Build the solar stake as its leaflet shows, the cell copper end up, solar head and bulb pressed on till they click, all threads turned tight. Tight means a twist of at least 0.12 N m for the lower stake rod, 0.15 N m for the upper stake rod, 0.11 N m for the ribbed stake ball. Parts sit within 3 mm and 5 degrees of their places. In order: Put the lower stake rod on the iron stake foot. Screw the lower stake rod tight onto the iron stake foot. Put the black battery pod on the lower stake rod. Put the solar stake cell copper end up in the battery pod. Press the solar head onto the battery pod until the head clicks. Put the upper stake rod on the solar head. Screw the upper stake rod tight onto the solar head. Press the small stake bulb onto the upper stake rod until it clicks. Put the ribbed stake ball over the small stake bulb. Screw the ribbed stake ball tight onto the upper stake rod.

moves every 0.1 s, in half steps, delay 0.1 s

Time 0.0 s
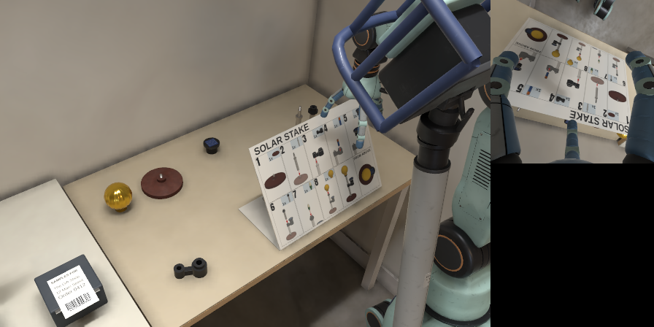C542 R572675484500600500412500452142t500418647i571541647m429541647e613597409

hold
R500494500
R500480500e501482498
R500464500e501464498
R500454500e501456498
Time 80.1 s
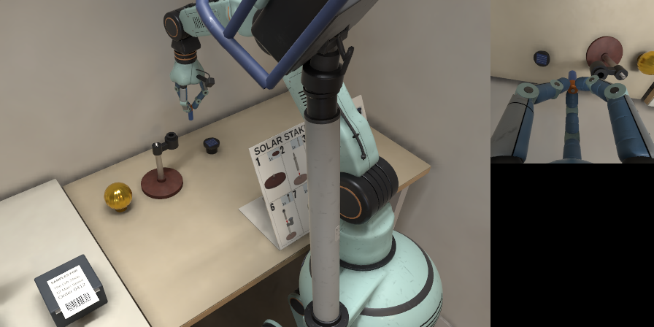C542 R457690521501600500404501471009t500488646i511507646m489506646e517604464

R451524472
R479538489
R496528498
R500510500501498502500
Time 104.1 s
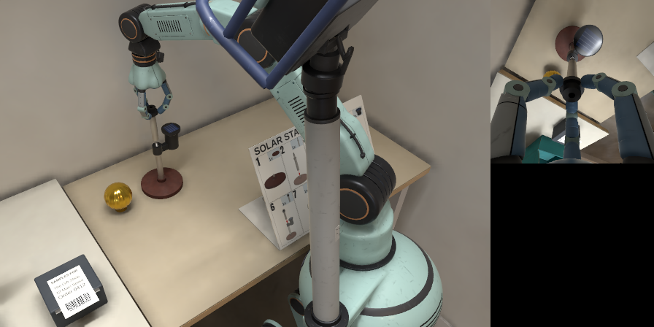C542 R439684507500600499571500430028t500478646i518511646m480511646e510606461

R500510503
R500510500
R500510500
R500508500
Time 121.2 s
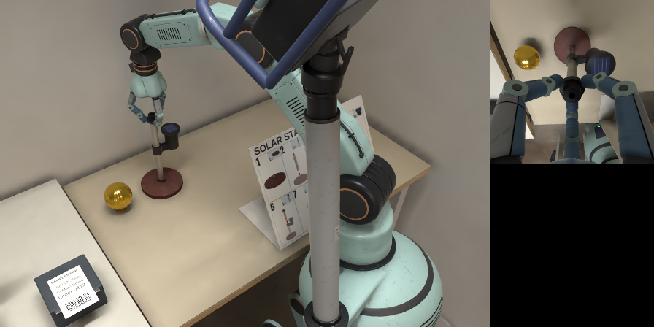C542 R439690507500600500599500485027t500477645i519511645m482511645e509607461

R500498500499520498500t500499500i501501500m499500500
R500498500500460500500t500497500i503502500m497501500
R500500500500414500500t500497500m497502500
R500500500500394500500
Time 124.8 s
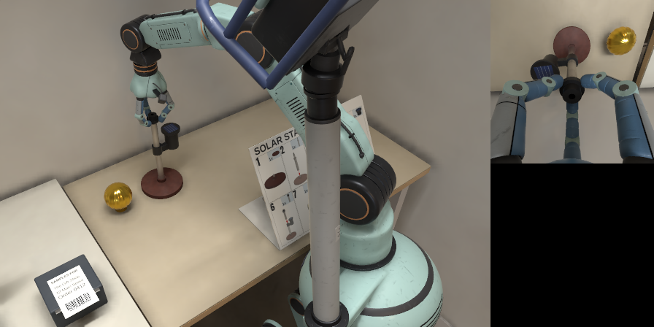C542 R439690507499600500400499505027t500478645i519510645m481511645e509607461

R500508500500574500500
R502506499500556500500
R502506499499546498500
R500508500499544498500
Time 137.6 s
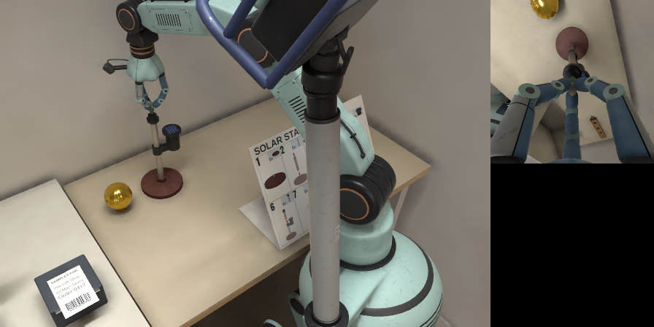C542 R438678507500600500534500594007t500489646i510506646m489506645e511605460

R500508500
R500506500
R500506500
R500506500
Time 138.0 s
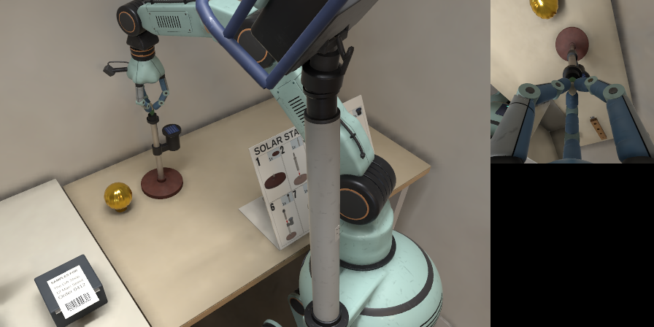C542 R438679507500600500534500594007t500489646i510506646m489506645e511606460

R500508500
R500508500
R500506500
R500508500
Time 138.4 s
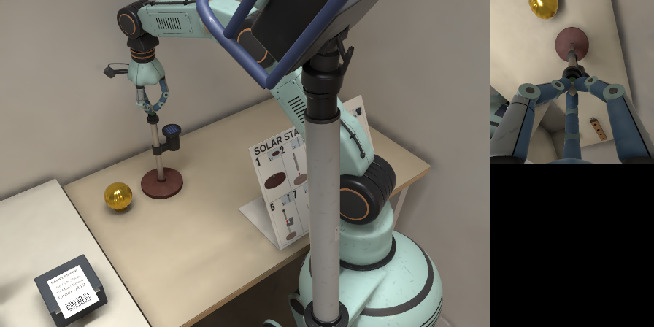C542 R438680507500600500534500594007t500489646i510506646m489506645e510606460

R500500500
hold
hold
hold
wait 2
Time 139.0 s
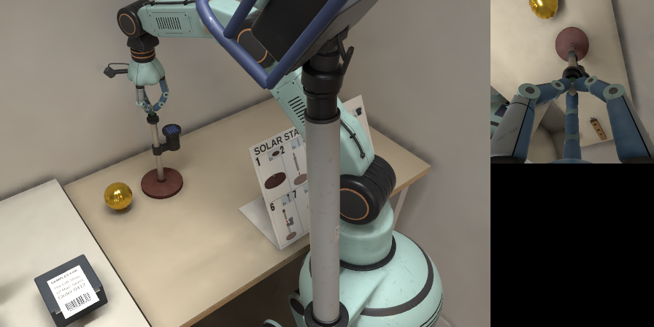C542 R438680507500600500534500594007t500489646i510506646m489506645e510606460

Rt500513493i484490490m516491490
R500504500499500498500t500514492i483489488m517490489
R500506500m518490489
R498508501
R498510501
R500512500
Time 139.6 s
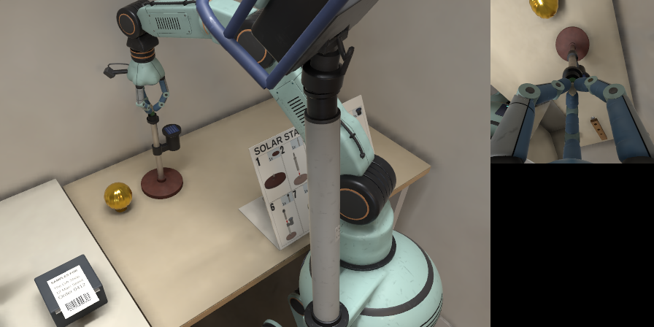C542 R438680507500600500534500594007t500490645i510506645m489506645e510606460

R500514500
R500516500
R500518500
R498520501
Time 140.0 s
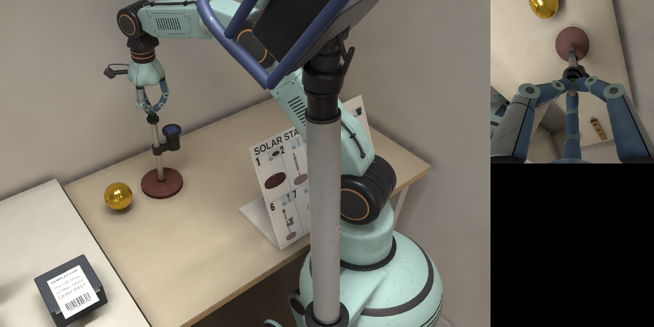C542 R438681507500600500534500594007t500490645i510506645m489506645e510606460

R498520501
R498500501
hold
hold
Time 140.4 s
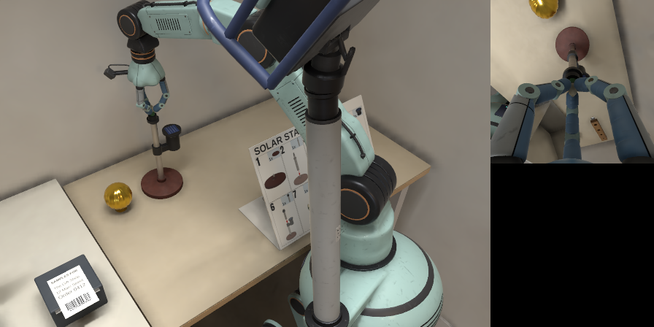C542 R438681507500600500534500594007t500490645i510506645m489506645e510606460

hold
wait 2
R500500500
hold
hold
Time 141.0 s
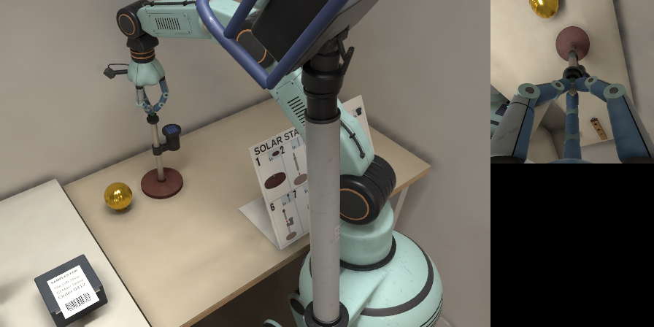C542 R438681507500600500534500594007t500489645i510506645m489506645e510606460

hold
R498502501t500509496i489493494m511493494
Rt500501499i498499499m502499499
R500504500t500498500i501501500m499501500
Rt500496500i503502500m497502500
Rt500492500i507504500m493504500
Rt500487500i511507500m489506500
Rt500490501i509505501m492505501
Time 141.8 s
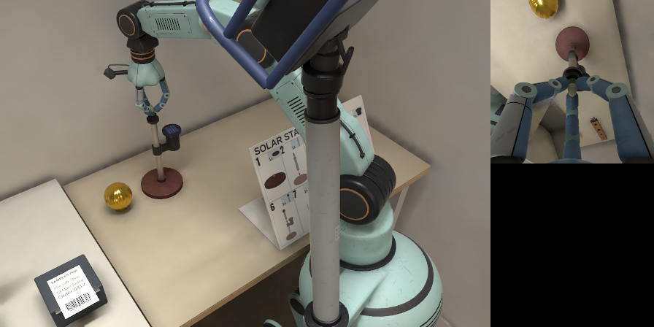C542 R438681507500600500534500594019t500483646i515509645m484509646e510606460

hold
Rm499501501
hold
R500490500
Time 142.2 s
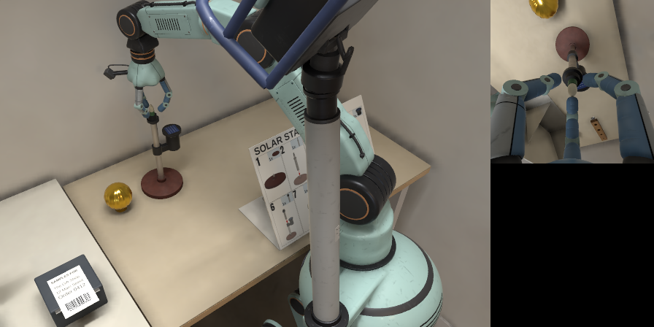C542 R438681507500600500534500594035t500475647i522513646m478513647e510606460

R500468500
R495442496500494500500t500490500i509505500m492505500
R486424488500476500500t500478500i519511500m481511500
R469432473500458500500t500468500i528516500m472516500
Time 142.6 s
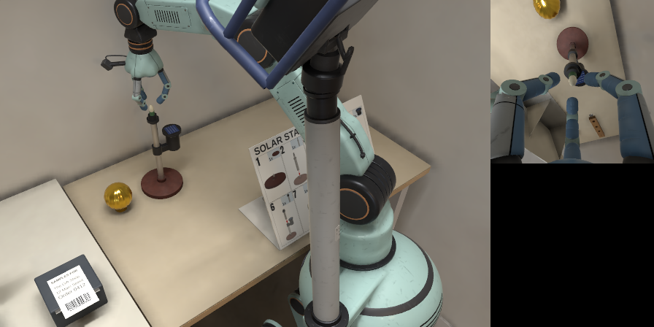C542 R437672506500600500530500595044t500469647i526515646m475515647e510606460

R446478450500442500500t500475500i523513500m477513500
R429522434500430500500
R425550432500422500500m494503499
R432564439500418500500
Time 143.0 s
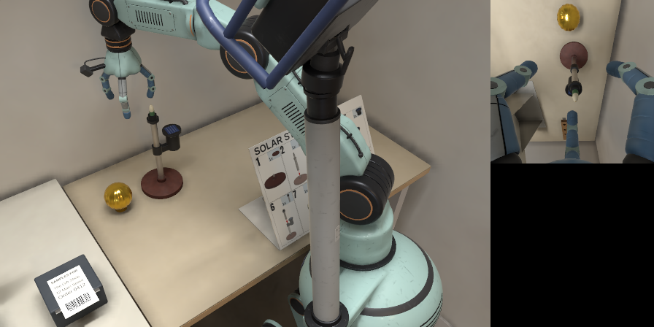C542 R425669495500600500484500599101t500441647i551529647m450529647e504610457

R446576450498418501500
R459584461498418501500
R470594470498418501500
R478604479500418503500
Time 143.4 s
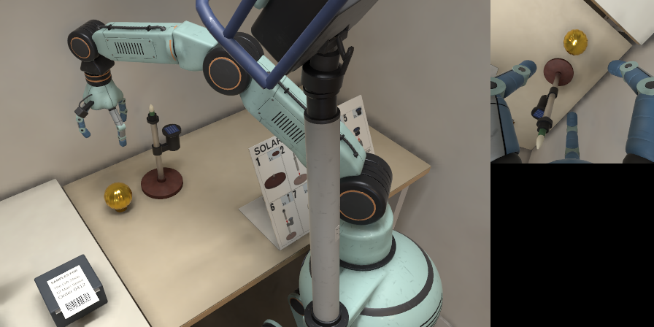C542 R414687485501600500430501571103t500440647i552530647m448530647e495617454

R486612485500418503500
R492608493501426502500
R498606497500436500500
R502594499500450500500
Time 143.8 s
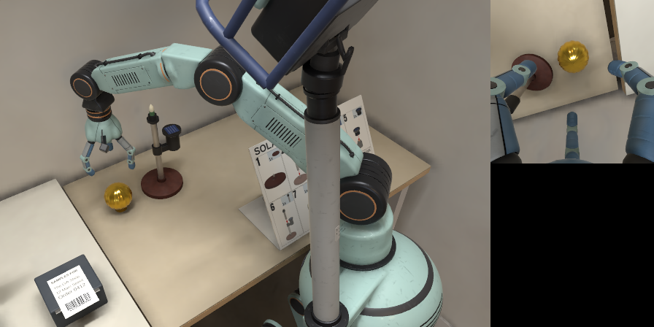C542 R411710483500600500402500521103t500440647i552530647m448530647e490624454

R500572500501468502500
R500550500501484502500
R500526500500494500500
hold
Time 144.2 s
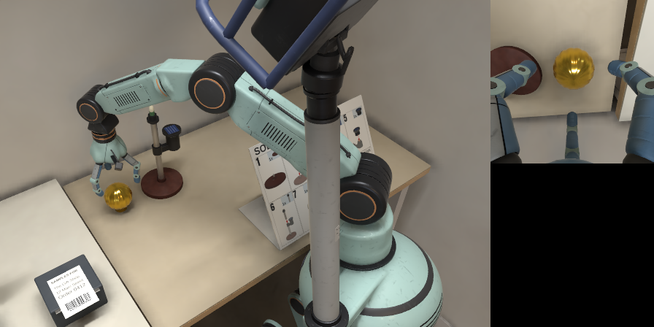C542 R412725482501600500400501500103t500440647i552530647m448530647e487629455

R500498500
hold
hold
R497518500
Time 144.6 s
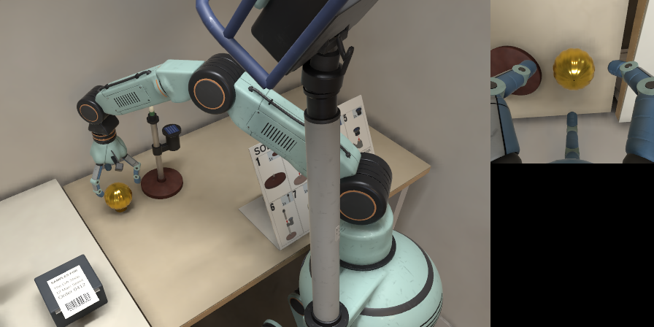C542 R412725482500600500400500500103t500440647i552530647m448530647e487630455

R497540500500500503500
R497552500
R500552500t500506500i496498500m505498500
R500544500
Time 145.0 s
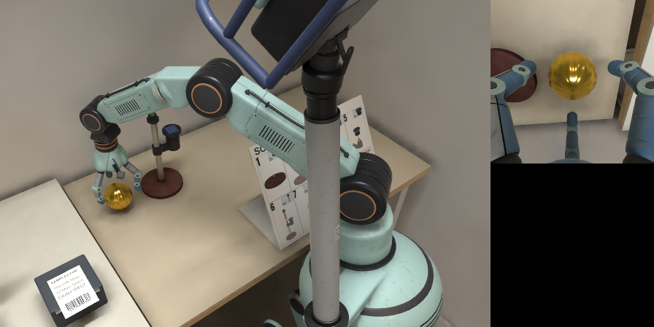C542 R411733482499600500400499499103t500440647i552530647m448530647e486633456

R500534500t500511500i491495500m509495500
R500518500t500509500i489494500m511494500
R500506500500502500500i490494500m510494500
R500500500t500504500i496498500m504497500
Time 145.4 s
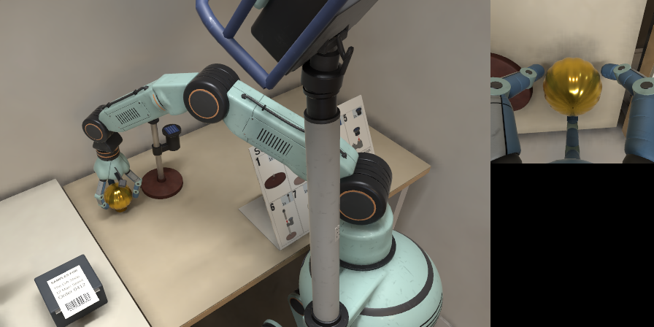C542 R411739482499600500400499500080t500452647i542524647m458524646e484637457

R500500500500498500500t500504500i496498500m504497500
Rt500505500i499500500
Rt500503499i495497499m504497499
Rt500508498i489493498m511494498
Rt500513497i482489496m517490496
R500496500m517490496
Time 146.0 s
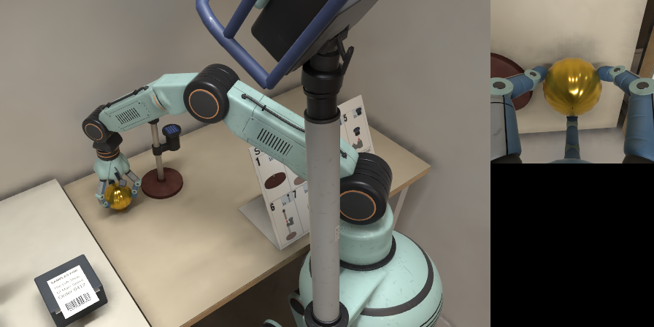C542 R411739482499600500400499499071t500456646i538522646m463521646e484637457

R500476500502494499500
R500450500502484499500
R500424500502468499500m516491496
R500406500500452500500
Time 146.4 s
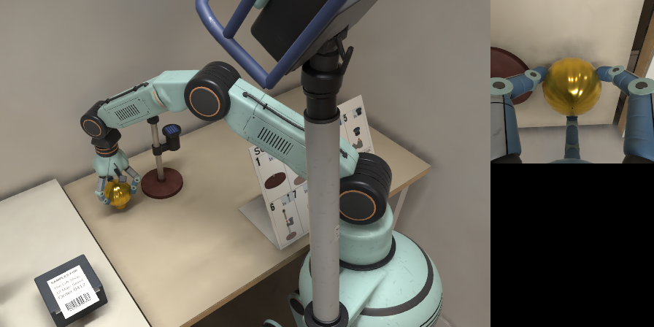C542 R411732482500600500400500491070t500456646i538521646m463521646e486632456

R501396502499436498500
R506390505499426498500
R512396509500422500500
R517400515500420500500
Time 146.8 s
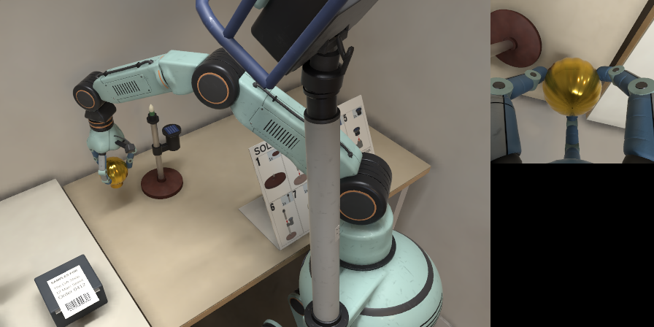C542 R412709483500600500417500444070t500456646i538521646m463521646e492622454

R520406520500420497500
R524412524500420497500
R530414530500420500500
R537414532500418500500
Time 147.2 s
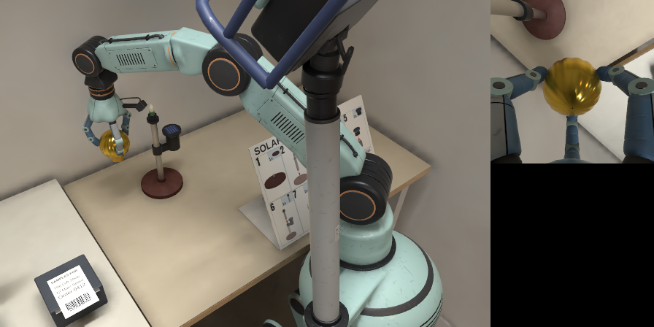C542 R417689488500600500463500407070t500456646i538521646m463521646e497615455

R543418535500418500500
R545422541500420500500
R551422546500422497500
R554420550500424497500
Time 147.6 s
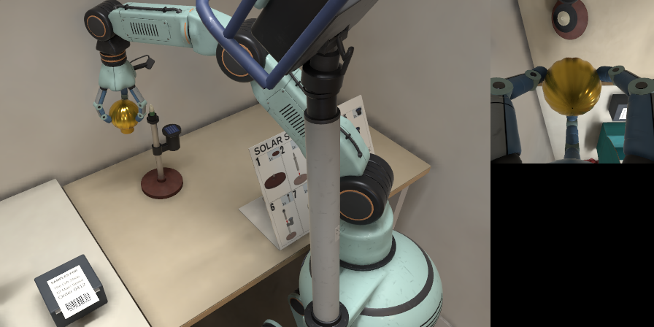C542 R425673495499600500516500401070t500456646i538521646m463521646e503610456

R552426548500432500500
R547440542500444500500
R533482530502460499500
R517522515502478499500
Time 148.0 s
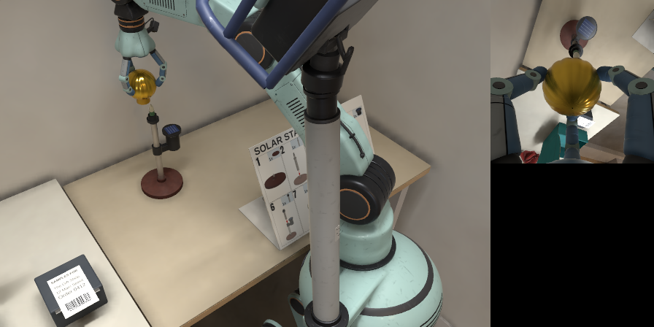C542 R436657505500600500562500422070t500456646i538521646m463521646e509606459

R506526505500490500500
R501510502
hold
hold
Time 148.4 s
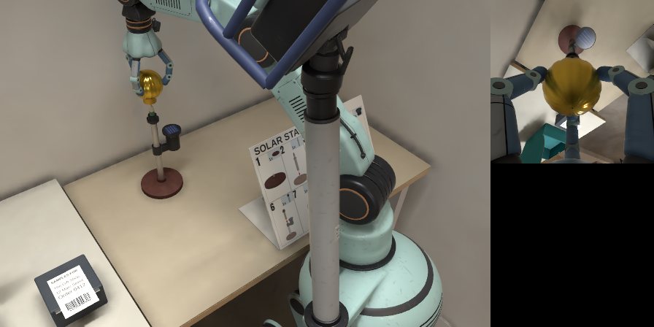C542 R439661507500600500570500429070t500456646i538521646m463521646e511605459

R499502498
R500506500
R498510501
R498510501
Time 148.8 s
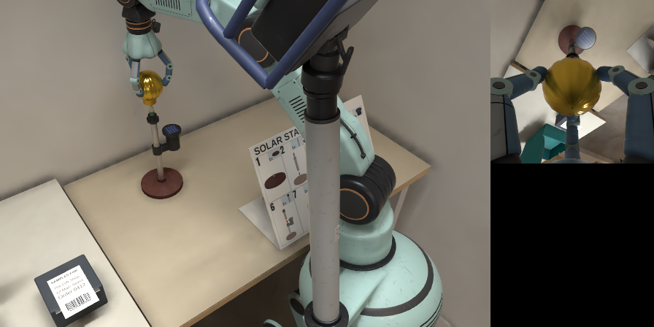C542 R438662507500600500570500429070t500456646i538521646m463521646e511605459

R500512500
R502512499
R502510499
R500510500
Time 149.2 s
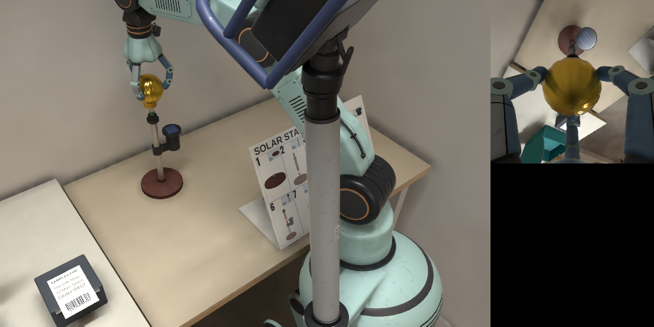C542 R438664507500600500570500429070t500456646i538521646m463521646e511605459

R500512500
R500512500
R500510500
R500510500
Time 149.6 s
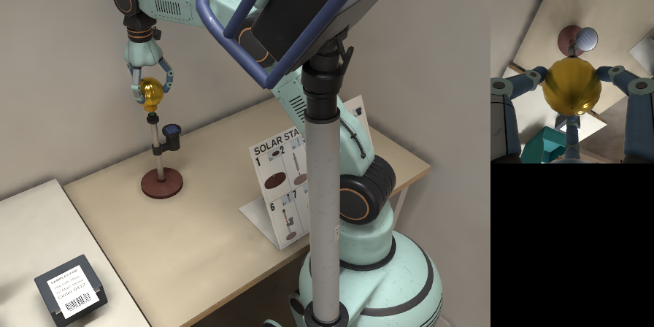C542 R438667507500600500570500429070t500456646i538521646m463521646e511605459

R500510500
R500510500
R500510500
R500512500
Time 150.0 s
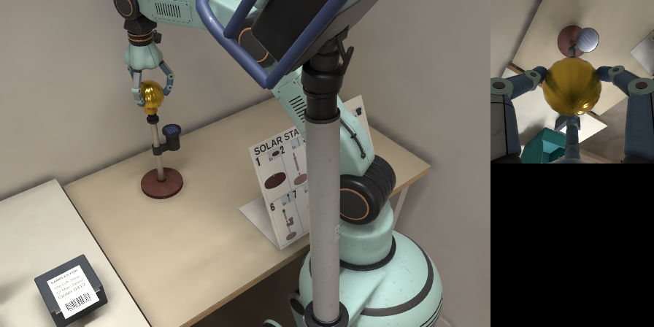C542 R438670507500600500570500429070t500456646i538521646m463521646e511605459

R500512500
R500510500
R500508500
R500506500
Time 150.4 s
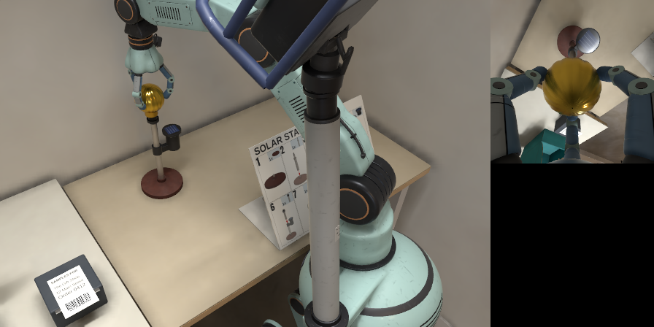C542 R438672507500600500570500429070t500456646i538521646m463521646e511605460

R500506500
R500508500
R500500500
hold
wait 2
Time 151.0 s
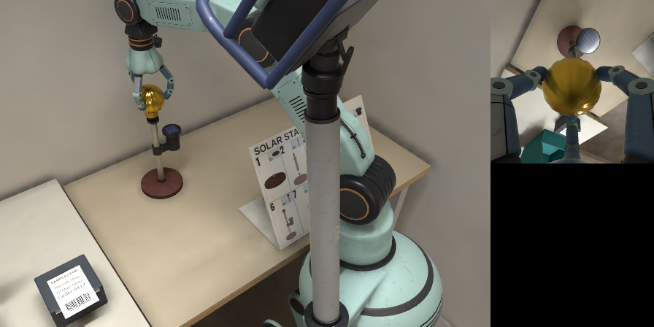C542 R438672507500600500570500429070t500456646i538521646m463521646e511605460

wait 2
R500500500500510500500
R500502500500548500500
R500504500500586500500
R500504500500604500500
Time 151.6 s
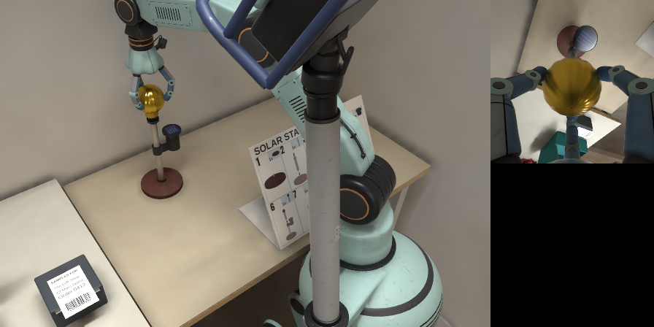C542 R438672507500600500551500414070t500456646i538521646m464521646e511605460

R500504500500608500500
R500504500500606500500
R498504501500606500500
R498504501500608500500
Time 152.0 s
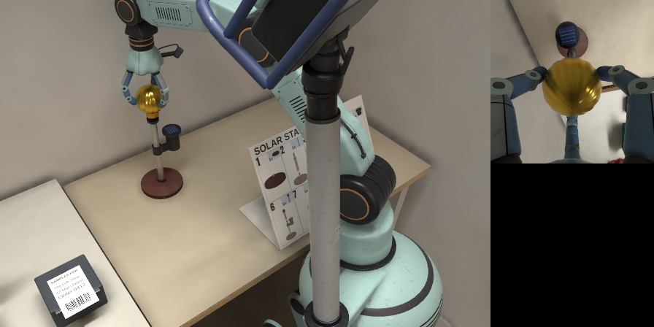C542 R439672507500600501465501406070t500456646i538521646m464521646e511605459

R500506500500608500500
R500506500500604500500
R498504501500604500500
R498504501499608498500
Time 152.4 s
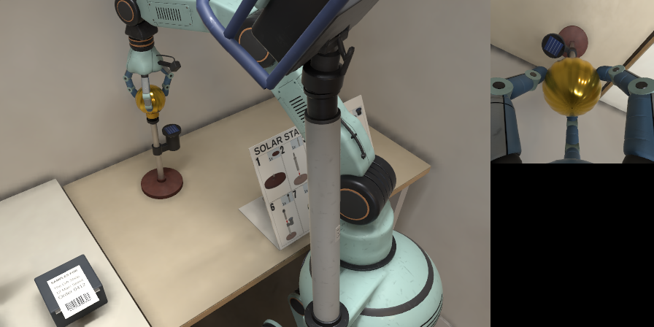C542 R439672507500600501409500459070t500456646i538521646m464521646e511605459

R500506500499608498500
R500506500500608500500
R500506500500604500500
R500504500500606500500
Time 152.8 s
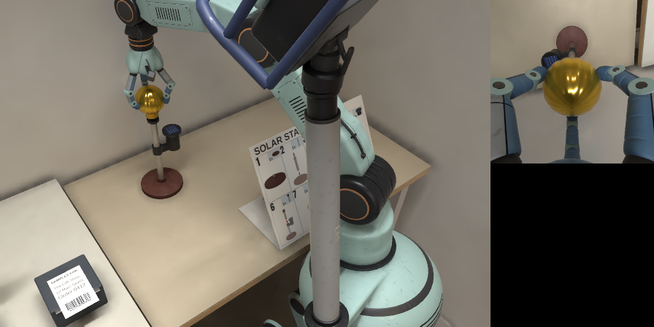C542 R438672507500600500407500538070t500456646i538521646m464521646e511605460

R501504502500606500500
R500506500500606500500
R500506500499606498500
R500506500497606500500
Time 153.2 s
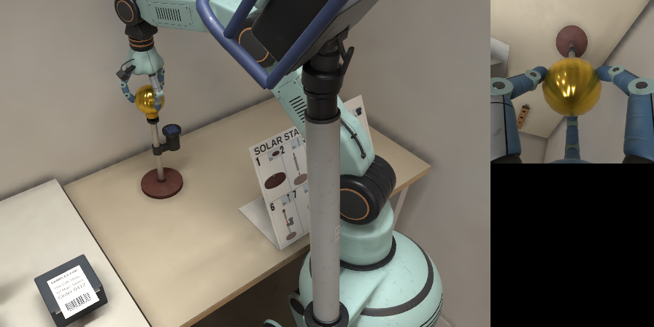C542 R439672507500600501462499593070t500456646i538521646m464521646e511605460

R500506500498606501500
R500504500500608500500
R500504500500606500500
R499506498500604500500
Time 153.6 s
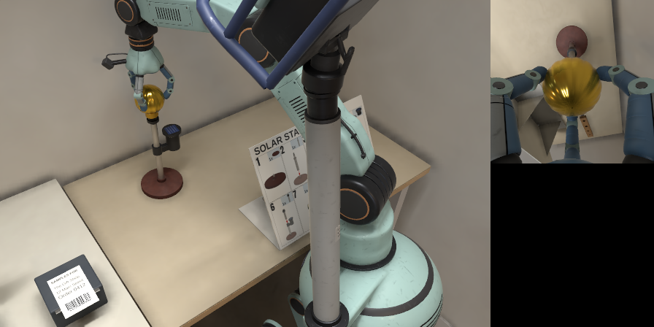C542 R439672507500600501540499592070t500456646i538521646m464521646e511605460

R499506498498606501500
R500502500498604501500
R500500500500604500500
R499502498500608500500
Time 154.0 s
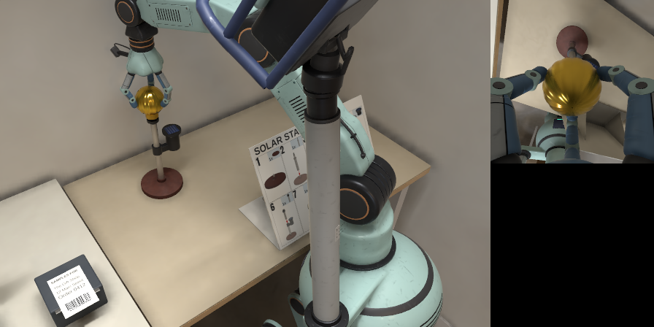C542 R439673507501600500593499536070t500456646i538521646m464521646e511605460

R499504498500606500500
R500504500500604500500
R498504501500572500500
R498502501500532500500
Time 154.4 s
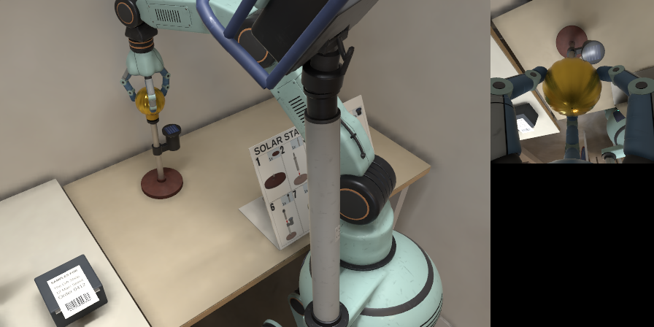C542 R439674507501600500596499471070t500456646i538521646m464521646e511605460

hold
hold
R500504500500500503500t500508499i488494498m510493498
R500504500500502503500t500502500i497498500m503498500
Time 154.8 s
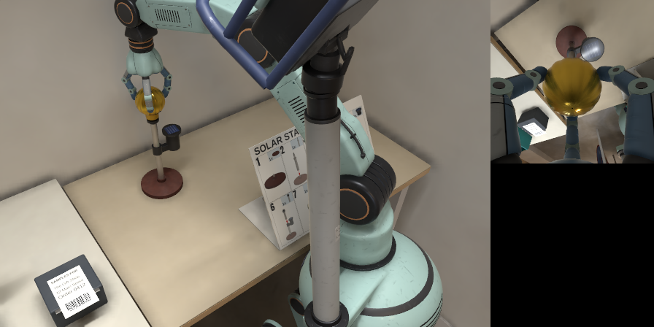C542 R439674507501600500593499464070t500456646i538522646m464521646e511605460

Rt500498500i501501500m499501500
R498504501500494500500t500497500i503502500m497502500
R498502501500452500500t500494500i506503500m493504500
R500502500500406500500t500491500i508504500m491506500
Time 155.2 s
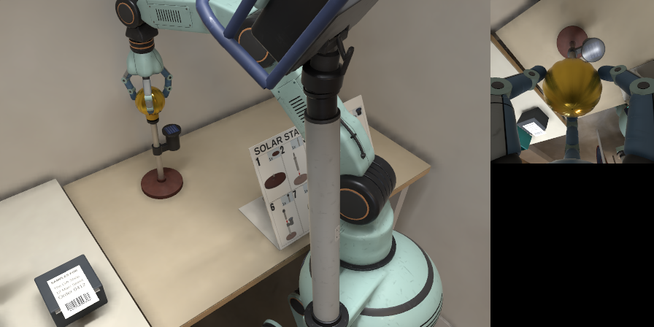C542 R438674507500600500595500469076t500453647i540523646m461522646e511605460

R502500499500382500500t500494500i507504500
R500500500501382502500i503502500m496502500
R500500500501380502500m499500500
R500500500500378500500
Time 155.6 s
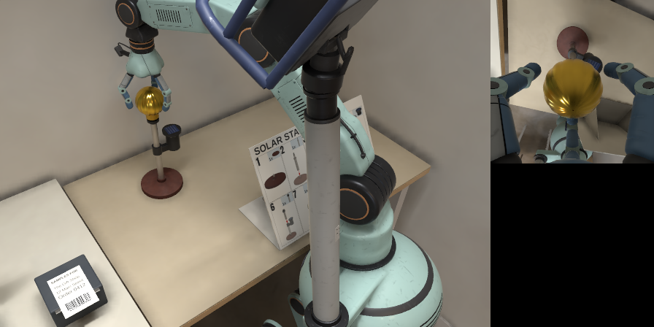C542 R439674507499600500579500561092t500446647i547527647m453527646e511605460

R500498500500380500500
R500500500500380500500
R501500502500382500500
R500500500500380500500
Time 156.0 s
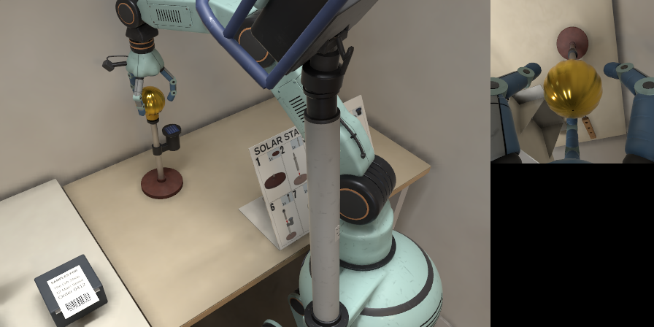C542 R439674507500600500502500600092t500446647i547527647m453527646e511605460

R500500500501380502500
R500500500501382502500
R500500500502380499500
R500500500502382499500
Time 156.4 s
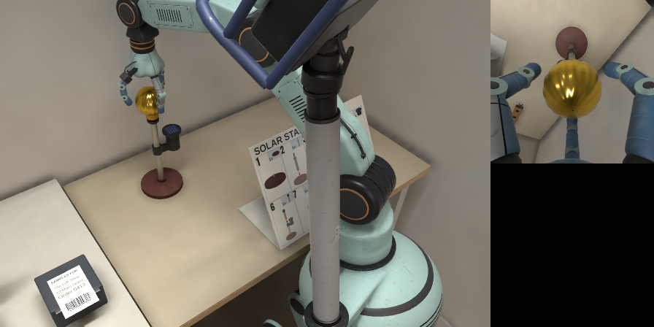C542 R439674507500600500423500563092t500446647i547527647m453527646e511605460

R500500500500380500500
R500500500500380500500
R500500500500382500500
R500500500500380500500
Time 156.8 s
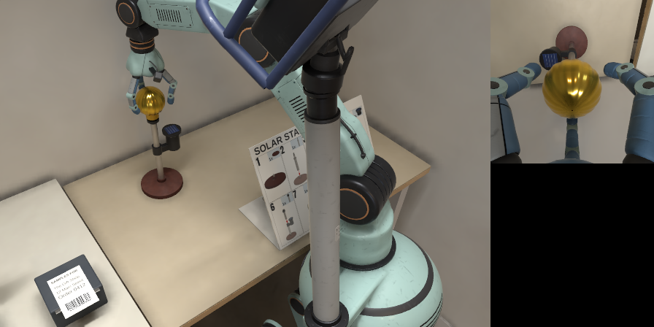C542 R439674507500600500402500479092t500446647i547527647m453527646e511605460

R500500500503380500500
R500500500503380500500
R500500500500380500500
R500500500500382500500
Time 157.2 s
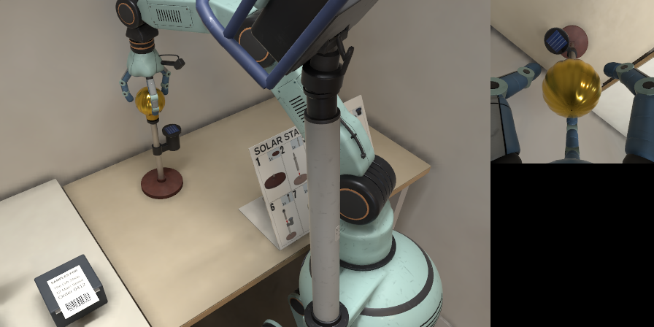C542 R439674507500600500457500410092t500446647i547527647m453527646e511605460

R500500500500382500500
R500500500503380500500
R500500500501382502500
R500500500500388500500t500506500i495497500m505497500
